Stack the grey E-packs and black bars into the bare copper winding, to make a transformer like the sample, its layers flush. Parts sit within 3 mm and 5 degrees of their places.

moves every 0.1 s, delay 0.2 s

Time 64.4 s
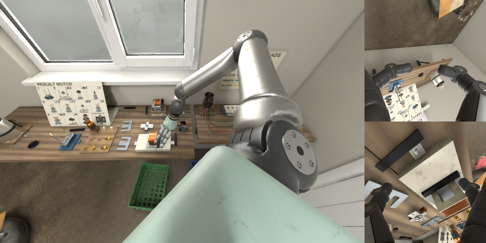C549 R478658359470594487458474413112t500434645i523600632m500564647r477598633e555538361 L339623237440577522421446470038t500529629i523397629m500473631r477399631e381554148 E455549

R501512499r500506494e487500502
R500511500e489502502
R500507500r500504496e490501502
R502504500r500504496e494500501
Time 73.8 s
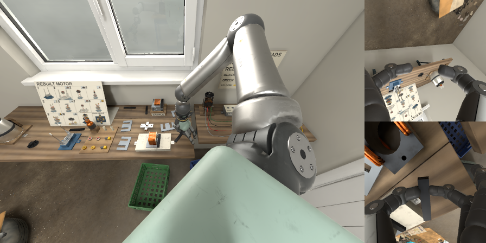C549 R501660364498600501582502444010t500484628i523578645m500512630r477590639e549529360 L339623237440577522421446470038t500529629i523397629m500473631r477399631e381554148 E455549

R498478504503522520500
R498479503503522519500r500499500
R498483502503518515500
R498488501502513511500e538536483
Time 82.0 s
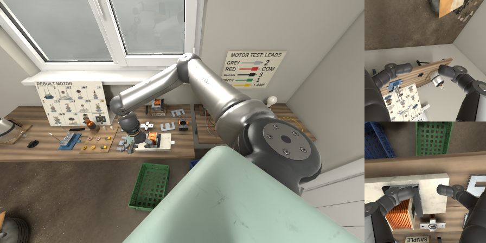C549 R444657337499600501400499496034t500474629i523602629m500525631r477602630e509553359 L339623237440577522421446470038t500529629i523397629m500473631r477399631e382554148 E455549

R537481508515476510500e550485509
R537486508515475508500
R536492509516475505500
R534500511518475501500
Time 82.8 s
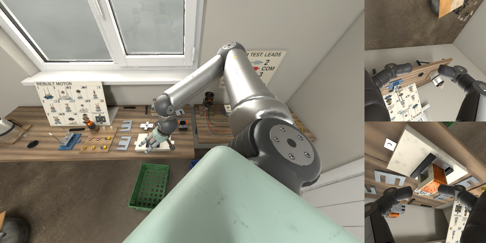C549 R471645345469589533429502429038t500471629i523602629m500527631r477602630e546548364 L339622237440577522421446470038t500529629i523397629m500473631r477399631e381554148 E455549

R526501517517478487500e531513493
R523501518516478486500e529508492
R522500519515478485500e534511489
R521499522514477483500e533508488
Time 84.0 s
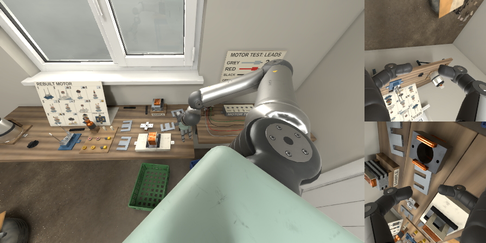C549 R497647374477582552544556430038t500471629i523602629m500527631r477602630e583557352 L339623237440577522421446470038t500529629i523397629m500473631r477399631e381554148 E455549

R502502532499475482500
R500504533496475483500e483492509
R498507535494474484500e477491512
R496510535492474485500
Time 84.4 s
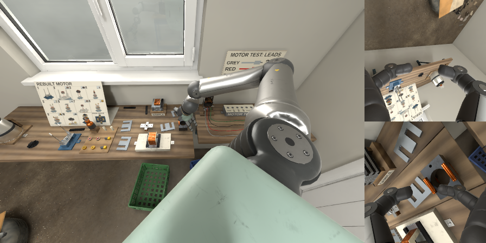C549 R499648388482587546580540455038t500471629i523602629m500527631r477602630e581555353 L339623237440577522421446470038t500529629i523397629m500473631r477399631e381554148 E455549

R495513535489475486500
R493516535487475488500
R492518534486475490500
R492517531487478492500
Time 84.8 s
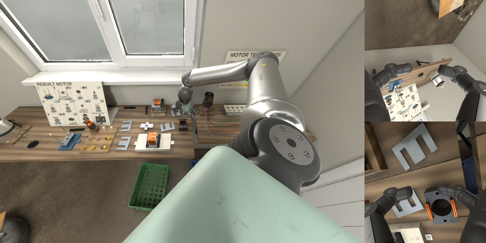C549 R497653404489595528598515488038t500471629i523602629m500527631r477602630e568552359 L339623237440577522421446470038t500529629i523397629m500473631r477399631e381554148 E455549

R493514527489482493500
R494513522491485495500
R496513514495490497500
R499511507498495498500
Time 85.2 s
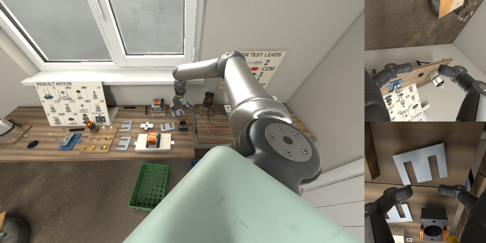C549 R494661417497600506598502520038t500471629i523602629m500527631r477602630e542555364 L339623236440577522421446470038t500529629i523397629m500473631r477399631e381554147 E455549

R501505502
hold
R502499499500500500500
hold
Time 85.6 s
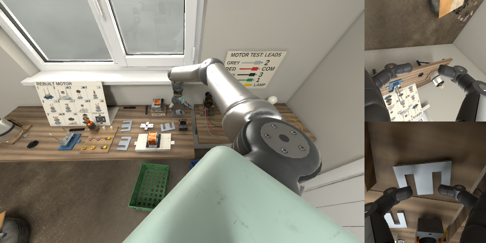C549 R493666421500600500596500530038t500471629i523602629m500527631r477602630e530560363 L339623236440577522421446470038t500529629i523397629m500473631r477399631e382554147 E455549

hold
R499502501500499501500
R498508502500498502500
R498512502500498502500
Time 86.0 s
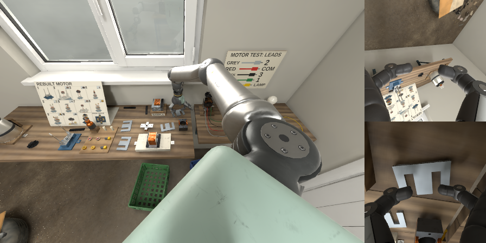C549 R493666421500600500595500530038t500471629i523602629m500527631r477602630e529560363 L339623236440577522421446470038t500529629i523397629m500473631r477399631e382554147 E455549

R499512501
R500509500
R501506499
R501504498t500503500m500498501
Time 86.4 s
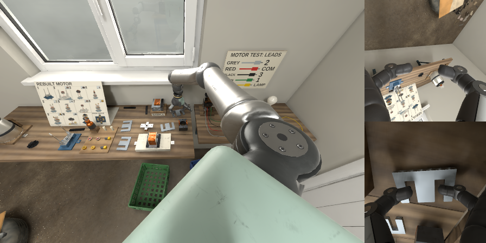C549 R491670422497600499595503532038t500471629i523602629m500527631r477602630e526564363 L339623236440577522421446470038t500529629i523397629m500473631r477399631e381554147 E455549

Rt500505499m500496499
R501504499t500509498i500496503m500491497r500497503
Rt500510497i500493506m500487495r500494505
Rt500512496m500484493r500494505
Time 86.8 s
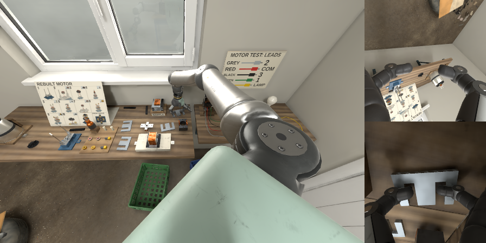C549 R491672423497600500595503532033t500474628i523602629m500524629r477602630e526565363 L339623237440577522421446470038t500529629i523397629m500473631r477399631e381555148 E455549

R502504499i500494505r500494505
Rt500512495i500493505m500483492r500494505
R501505499t500513495i500492506m500481492r500494505
Rt500514494m500480490r500492506
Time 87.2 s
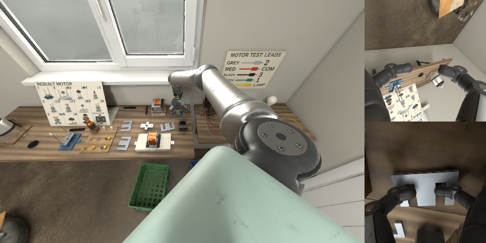C549 R491672423497600500595503532026t500477628i523598633m500521628r477598633e525565363 L339623237440577522421446470038t500529629i523397629m500473631r477399631e381555148 E455549

R502504499
hold
hold
Ri500494504r500493505
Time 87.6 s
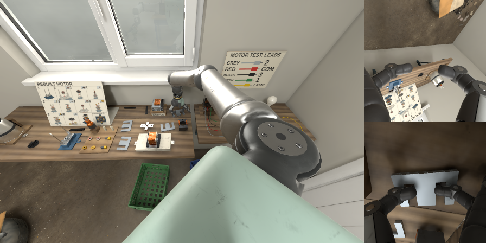C549 R491672423498600500595502532026t500478628i523596635m500521629r477596635e525565363 L339623237440577522421446470038t500529629i523397629m500473631r477399631e381555148 E455549

hold
hold
R500493499i500493504m500479489
R500485497499500502500
R498478493502504503500t500514492i500493504
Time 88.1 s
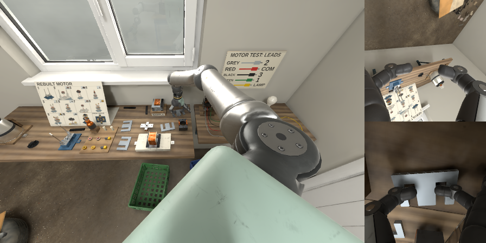C549 R492672423499600500595501532026t500478628i523594637m500521629r477594636e525565363 L339623237440577522421446470038t500529629i523397629m500473631r477399631e381554148 E455549

R495473487505509504500i500493504
R491466480509515506500e548483502 Le499500503
R487461475511520508500i500493503e551487499 Le498500503
R484460471512523509500
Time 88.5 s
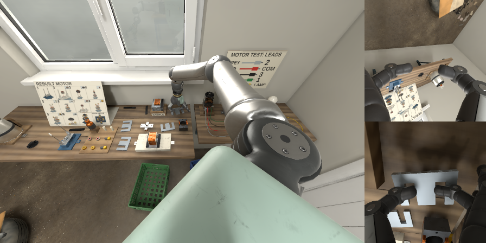C549 R490662419495600505597504523025t500478629i523584642m500521630r477589640e535557364 L339623236440577522421446470038t500529629i523397629m500473631r477399631e382554147 E455549

R482463467511525510500
R482468464509527512500
R485475463506527514500
R487484461501528514500
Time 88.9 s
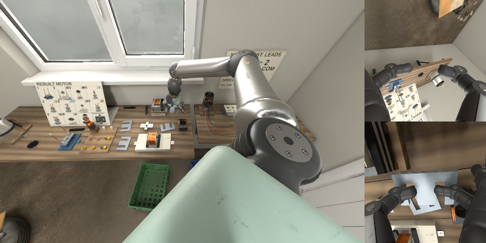C549 R482646407486595526598517489025t500478629i523578644m500521630r477589640e556552362 L339623236440577522421446470038t500529629i523397629m500473631r477399631e381554147 E455549

R490494461497528513500
R491503461494528512500
R493510460492529511500
R496516460489529509500e486501504
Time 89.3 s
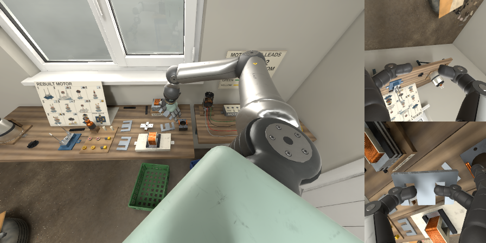C549 R476641390481592534579535450025t500478629i523578644m500521630r477589640e561553361 L339623237440577522421446470038t500529629i523397629m500473631r477399631e381554148 E455549

R498519462486527506500e483501505
R500521462485527502500e478504505
R503522463484527499500e476509505
R503519465484526496500 Le500499502
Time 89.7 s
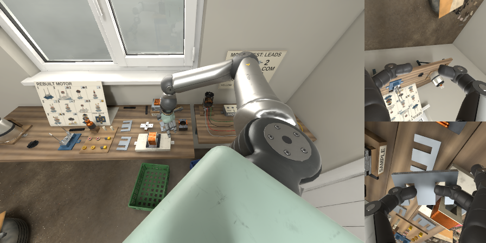C549 R475648373484595525547530417025t500478629i523578644m500521630r477589640e557554362 L339623237440577522421446470038t500529629i523397629m500473631r477399631e381554148 E455549

R505518468484525494500e476511502
R504516474487520495500e481512501
R505516482491513496500
R502508491495507498500
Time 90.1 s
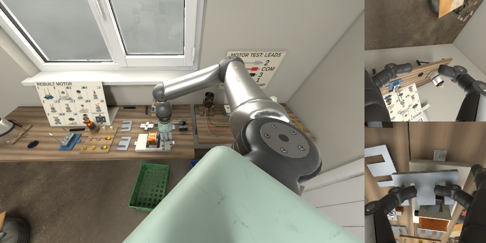C549 R477658358497600506512506401025t500478629i523578644m500521630r477589640e547558364 L339623237440577522421446470038t500529629i523397629m500473631r477399631e382554148 E455549

hold
hold
R494500499502500500500
R489503498504500500500
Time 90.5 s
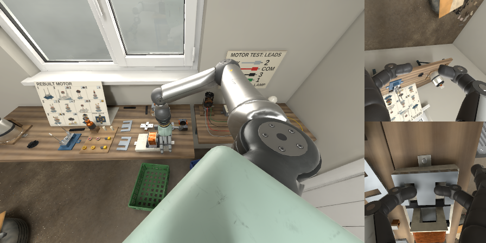C549 R477662354500600500503500400025t500478629i523578644m500521630r477589640e544561364 L339623236440577522421446470038t500529629i523397629m500473631r477399631e382554148 E455549

R488502498
R489500498
R489499499
R489499499
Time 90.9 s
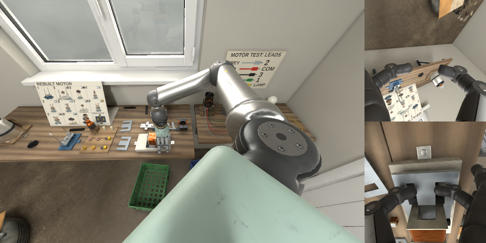C549 R473663354500600503503503400025t500478629i523578644m500521630r477589640e539561364 L339623237440577522421446470038t500529629i523397629m500473631r477399631e382554148 E455549

R487498499
R486499499
R490500499
R496500499
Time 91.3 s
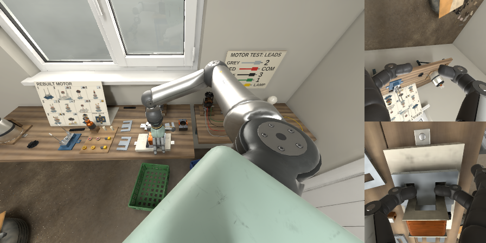C549 R467663354500600504503503400025t500478629i523578644m500521630r477589640e534562364 L339623236440577522421446470038t500529629i523397629m500473631r477399631e381554148 E455549

hold
hold
hold
hold
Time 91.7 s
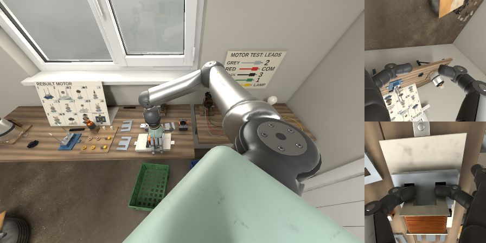C549 R465663353500600504503504400025t500478629i523578644m500521630r477589640e531562364 L339623236440577522421446470038t500529629i523397629m500473631r477399631e382554148 E455549

R501499500t500508496m500489495
Rt500501500m500499500
Rt500499500m500501500
Rt500499500
Rt500498500m500502500
Rt500497500i500509496m500502501r500505496
Ri500513493r500507494
Ri500514492r500508494
R502497499t500497500i500513491m500503500r500509493
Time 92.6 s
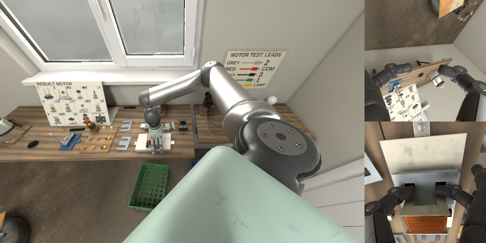C549 R465663354500600504503504400028t500476629i523580644m500522630r477589640e531562364 L339623237440577522421446470038t500529629i523397629m500473631r477399631e382554148 E455549

R503493499t500496500i500511492m500505500r500507495
R511491500i500508494m500504500r500505496
R523493500497501500500i500505496
R527501500i500503497r500501499
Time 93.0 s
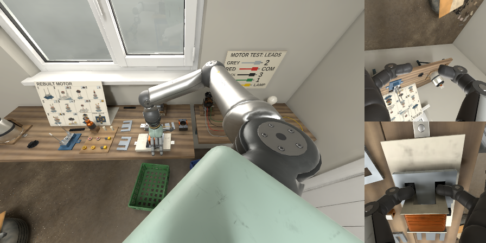C549 R465662354500600504503504400034t500474629i523597634m500525631r477599632e531562364 L339623237440577522421446470038t500529629i523397629m500473631r477399631e382554148 E455549

R521511500498501501500r500501499
R510514500
R500509500500500500500
R492504499
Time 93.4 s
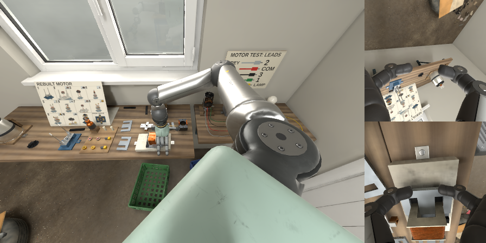C549 R474663354500600500502500400038t500471629i523601630m500527631r477601630e541562364 L339623237440577522421446470038t500529629i523397629m500473631r477399631e381554148 E455549

R488501499
R487499499
R488499499
R492499499
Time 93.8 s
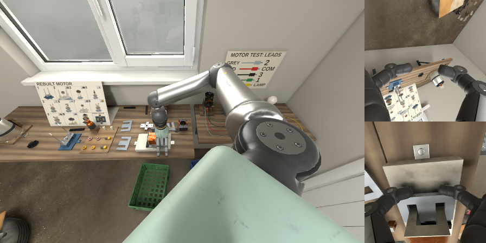C549 R472666354500600500502500400039t500471629i523602629m500527631r477601631e538564364 L339623237440577522421446470038t500529629i523397629m500473631r477399631e381554148 E455549

hold
Rt500501499
hold
hold
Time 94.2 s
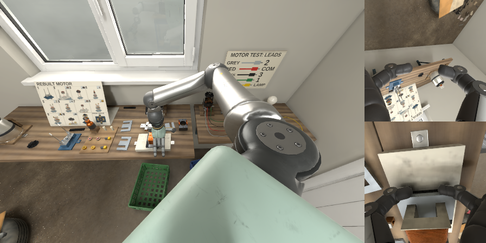C549 R468666353500600500502500400039t500471629i523602629m500527631r477601631e535564364 L339623237440577522421446470038t500529629i523397629m500473631r477399631e382554148 E455549

R506490501501500500500
R512481504503501502500e514488501
R518477513510504506500 Le499500502
R523475523518506511500
R526473530521508512500t500500501e549491497
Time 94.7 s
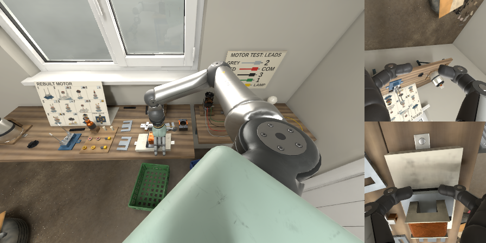C549 R470662354499600502501502400038t500472628i523602629m500527631r477601631e538562364 L339624237440577522421446470038t500529629i523397629m500473631r477399631e382554148 E455549

R528469536520510512500e549489492
R530470540518511510500e548493490
R531471541515511508500e544495486
R531472541514511508500
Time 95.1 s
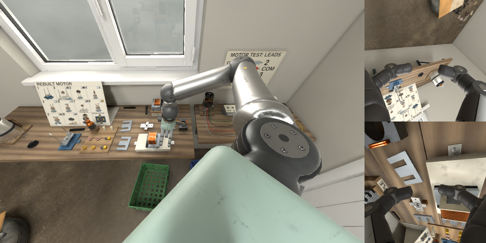C549 R480649368484594531486529405038t500472629i523602629m500527631r477601631e559557362 L339623237440577522421446470038t500529629i523397629m500473631r477399631e381554148 E455549

R529476538513510509500
R525483532511508508500
R517491522508506506500
R509496512505503503500
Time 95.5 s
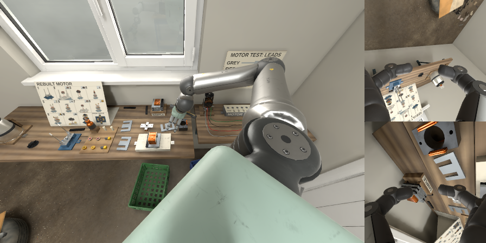C549 R493638386480582553466545417038t500471629i523602629m500527631r477601631e579556354 L339623237440577522421446470038t500529629i523397629m500473631r477399631e381554148 E455549

hold
hold
hold
hold
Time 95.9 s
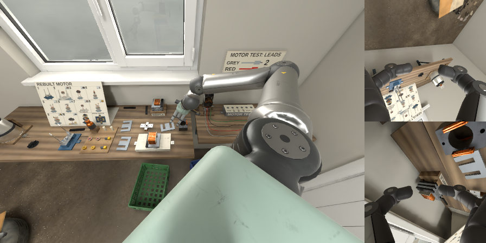C549 R497635393478577560459549423038t500471629i523602629m500527631r477601631e586557351 L339623237440577522421446470038t500529629i523397629m500473631r477399631e381554148 E455549

R501499499
R501499499
R501499499
hold
R501499499
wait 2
B500501498
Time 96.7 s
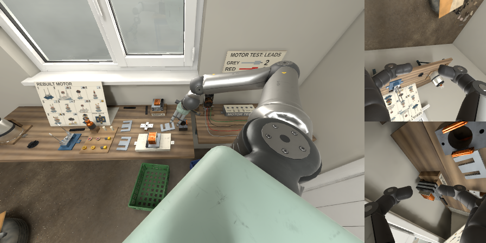C549 R497635393478577560460549423038t500471629i523602629m500527631r477601631e586557350 L339623237440577522421446470038t500529629i523397629m500473631r477399631e381554148 E455549

B500504492
B500508484
B500513476
B500518468
B499522460
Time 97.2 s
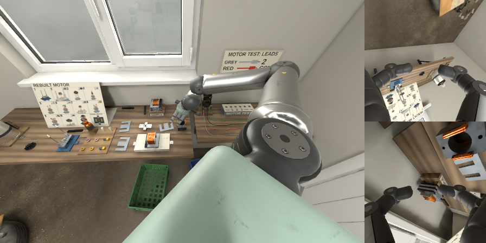C549 R497635392478577560460549423038t500471629i523602629m500527631r477601631e586557350 L339623237440577522421446470038t500529629i523397629m500473631r477399631e381554147 E455549

B500525453
B500528446
B500531441
B501534436
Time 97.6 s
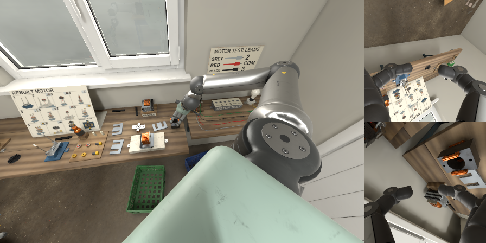C549 R497635393478577560460549423038t500471629i523602629m500527631r477601631e586557350 L339623237440577522421446470038t500529629i523397629m500473631r477399631e381554148 E455549

B501538429
B501539427
B501541423
B502542419
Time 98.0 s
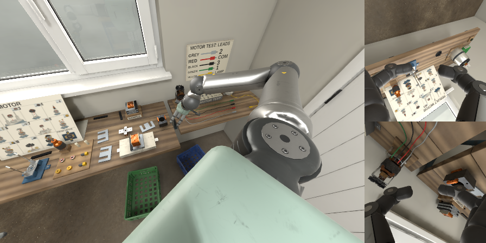C549 R497635393478577560460549423038t500471629i523602629m500527631r477601631e586557350 L339623237440577522421446470038t500529629i523397629m500473631r477399631e381554148 E455549

B502543419
B502543418
B501543419
B501542421
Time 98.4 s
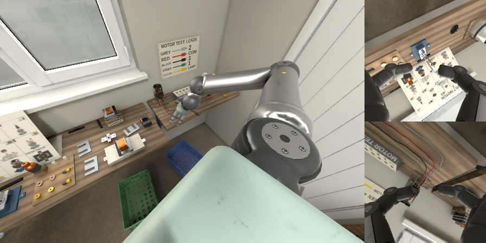C549 R497635393478577560460549423038t500471629i523602629m500527631r477601631e586557351 L339623237440577522421446470038t500529629i523397629m500473631r477399631e381554148 E455549

B501540423
B501539426
B501537430
B501535433
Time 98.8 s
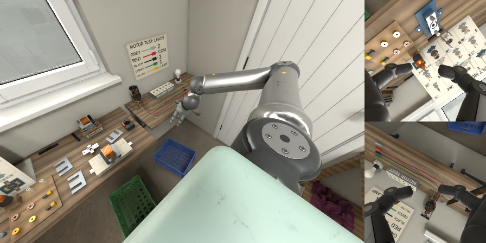C549 R497635393478577561460549423038t500471629i523602629m500527631r477601631e586557351 L339623237440577522421446470038t500529629i523397629m500473631r477399631e381554149 E455549

B501532439
B500529445
B500526451
B500522459
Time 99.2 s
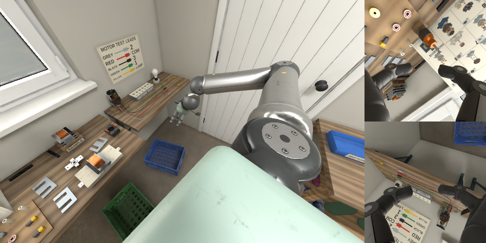C549 R497635393478577560460549423038t500471629i523602629m500527631r477601631e586557351 L339623237440577522421446470038t500529629i523397629m500473631r477399631e381554148 E455549

B500518465
B500514473
B500510482
B500505490
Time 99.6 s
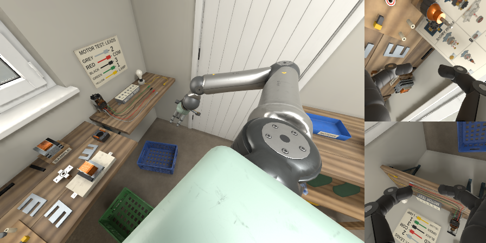C549 R497635393478577561460549423038t500471629i523602629m500527631r477601631e586557351 L339623237440577522421446470038t500529629i523397629m500473631r477399631e381554148 E455549

hold
hold
hold
hold
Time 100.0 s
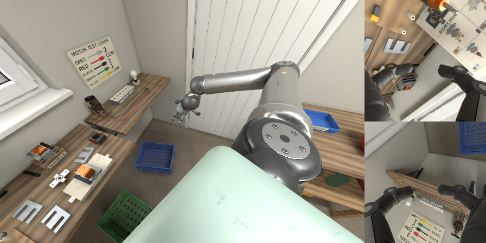C549 R497635393478577561460549423038t500471629i523602629m500527631r477601631e586557351 L339623237440577522421446470038t500529629i523397629m500473631r477399631e381554148 E455549

hold
E501500
E512499
E534498
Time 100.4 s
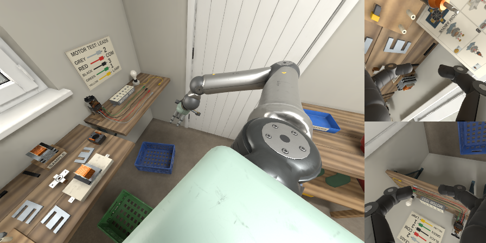C549 R497635393478577560460549423038t500471629i523602629m500527631r477601631e586557350 L339623237440577522421446470038t500529629i523397629m500473631r477399631e381554148 E455549

E564498
E595497
E621496
E641495
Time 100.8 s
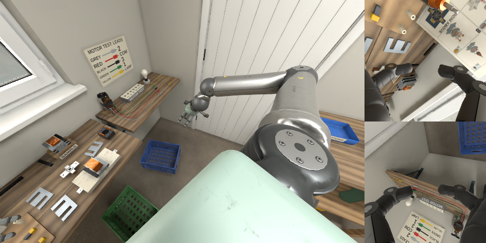C549 R517635392486577563450549428038t500471629i523602629m500527631r477601631e600557339 L341623256443577529418446480038t500529629i523397629m500473631r477399631e372554163 E462548

E654495
E660495
E657495
E645496
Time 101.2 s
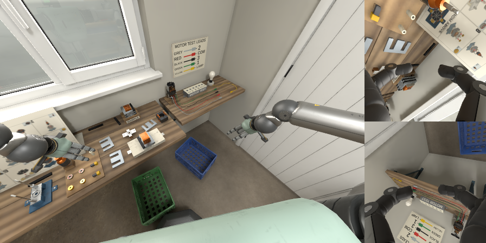C548 R600636357522577560420549467038t500471629i523602629m500527631r477601631e641557268 L379623338468577556420446528038t500529629i523397629m500473631r477399631e354555243 E495547

E625496
E598497
E566498
hold
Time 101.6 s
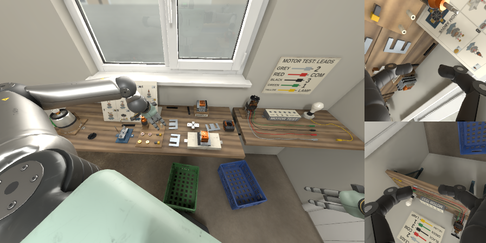C547 R655636270554577535416549522038t500471629i523602629m500527631r477601631e633558174 L468624390508577564454446570038t500529629i523397629m500473631r477399631e390555329 E532546

hold
hold
hold
hold
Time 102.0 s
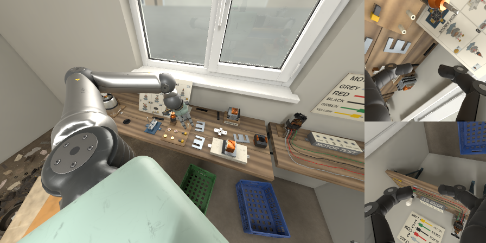C546 R659636235560577522423549540038t500471629i523602629m500527631r477601631e617558146 L504624393522577560470446579038t500529629i523397629m500473631r477399631e415555351 E545546

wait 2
L497494508499504504500t500503500m500497500
L494489519499509509500t500506502m500493502
L491489531498513514500t500509507m500490507
L487492540498517518500t500511511m500489511
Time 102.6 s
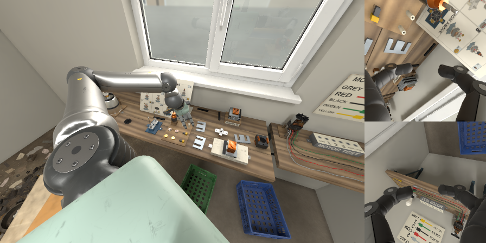C546 R659636234561577521423549541038t500471629i523602629m500527631r477601631e617558145 L504623394522578559474446580039t500529629i523397629m500473631r477399631e415555351 E545546

L483493541499520520500t500510513m500492512
L477494539500521520500t500511510m500491509
L472496535500520520500t500511506m500489506
L469499531500520520500t500511502m500488502
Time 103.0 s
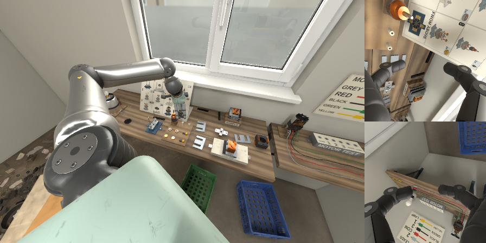C546 R659636234561577521423549541038t500471629i523602629m500527631r477601631e617558145 L500620408516583553503445584060t500539637i523397629m500461639r477399631e417554353 E545546

L468502526498521520500t500511500m500488501
L466506522495520519500t500512500m500489500
L466510516491520518500t500511500m500490500
L468513510489519518500t500508500e515495507
